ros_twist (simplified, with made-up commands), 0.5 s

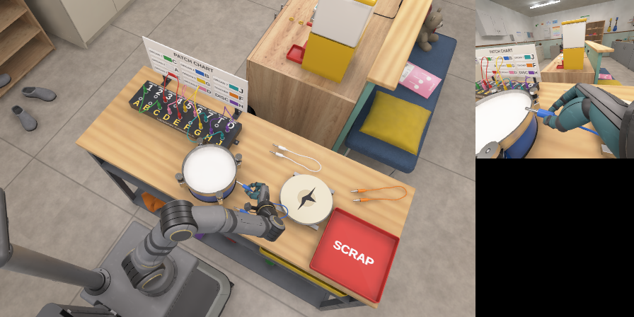R 464 -145 164, 7 76 -64, 100 -9 0, 2, tips 13 29 105, 14 50 106, 5 38 53. Base. Camera 71 -322 1259, 39 22 -89, 49 -87 0

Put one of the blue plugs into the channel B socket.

twist: {linear: {x: -0.008, y: 0.029, z: 0.209}, angular: {x: 0.14, y: -0.02, z: -0.07}}
gripper: {position: 0.000}
thumb: {thumb_x: 0.008, thumb_y: 0.023, thumb_z: -0.013}
index: {index_x: 0.005, index_y: -0.022, index_z: -0.016}
middle: {middle_x: 0.000, middle_y: 0.000, middle_z: 0.000}
cmd_vel: {linear: {x: 0.000, y: 0.000}, angular: {z: 0.000}}
